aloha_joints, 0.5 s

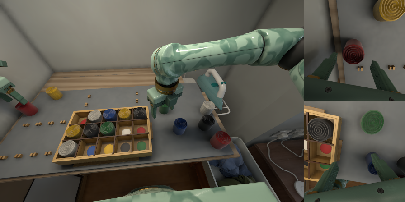R joints 105 27 -100 115 125 -98 92, 385 -73 132, 0 0 -100, 42 -91 0, 72. L joints 97 60 -98 50 127 -103 8, 515 572 109, -1 0 -100, -26 -97 0, 72. Torso joints 369. Base. Camera 132 -7 491, 64 -6 -76, -9 -100 0
[1.695, 1.040, -1.717, 0.881, 2.221, -1.805, 0.139, 0.66, 1.830, 0.466, -1.743, 2.012, 2.185, -1.709, 1.611, 0.65, 0.369, 0.000, 0.000, 0.000]

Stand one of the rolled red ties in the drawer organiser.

[1.696, 1.035, -1.716, 0.877, 2.220, -1.805, 0.140, 0.66, 1.830, 0.466, -1.743, 2.013, 2.185, -1.710, 1.611, 0.65, 0.369, 0.000, 0.000, 0.000]
